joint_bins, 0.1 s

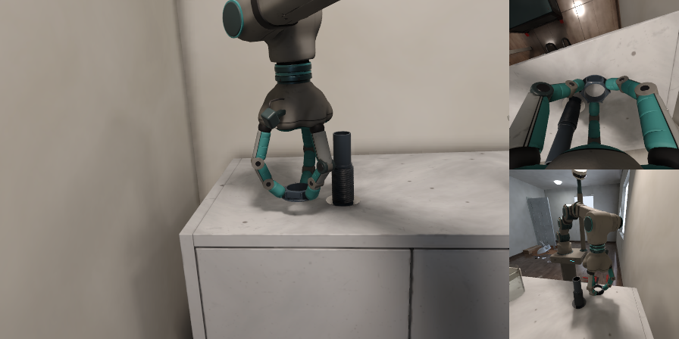R joints -44 43 8 52 0 76 1, 575 446 952, 0 0 -100, 72 69 0, 46, tips 0 -31 178, 29 17 179, -28 16 179. Camera -175 385 1220, 94 17 -30, 16 -98 -7

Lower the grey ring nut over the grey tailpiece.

129 128 124 124 128 136 127 42 128 128 128 128 128 128 128 128 128
